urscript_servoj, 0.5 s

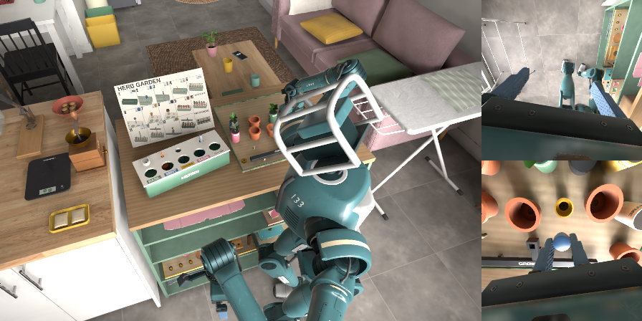R joints 61 143 -106 108 -75 52 17, 3 -609 89, 0 0 -100, -86 -51 0, 29. L joints 113 64 -87 124 -68 103 -117, 339 250 295, 0 0 -100, 0 -100 0, 110. Torso joints 391. Base. Camera 300 579 1174, -3 -66 -75, -100 7 -2
servoj([1.0590, 2.4947, -1.8415, 1.8925, -1.3075, 0.9090, 0.2892]) # right
rq_move(189) # right
servoj([1.9721, 1.1206, -1.5248, 2.1676, -1.1902, 1.8033, -2.0456]) # left
rq_move(0) # left
set_torso([0.391])
set_base([0.000, 0.000, 0.0000])

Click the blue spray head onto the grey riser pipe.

servoj([0.9278, 2.3693, -1.5628, 2.0732, -1.3549, 0.9781, 0.6780]) # right
rq_move(255) # right
servoj([1.9706, 1.1206, -1.5258, 2.1686, -1.1918, 1.8013, -2.0453]) # left
